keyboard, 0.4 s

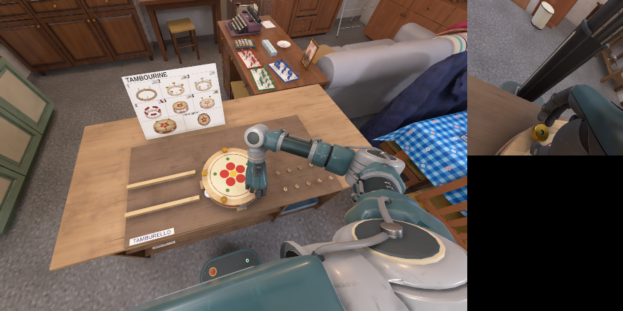R 95 645 259, -1 100 0, 4 0 -100, 30, tips 15 25 124, 23 69 125, 7 69 126, -10 40 66, -21 40 59. Base. Camera 723, 0 84 54, 100 0 0

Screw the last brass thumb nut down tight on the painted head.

> x5 thumb 0 3 0 index 0 -2 0 middle 0 -4 0
